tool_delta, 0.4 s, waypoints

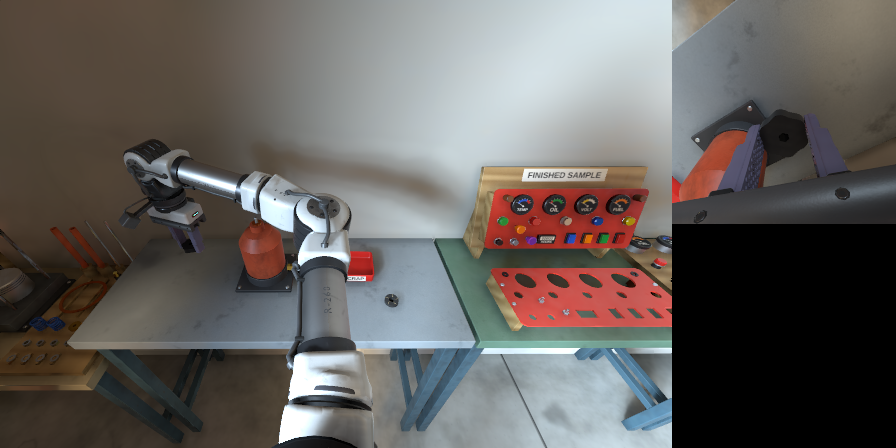R -355 447 475, 0 100 0, -95 0 32, 39. Base. Camera 1479, 0 63 78, 100 0 0

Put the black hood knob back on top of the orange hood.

R426422440500501444489 B500500500
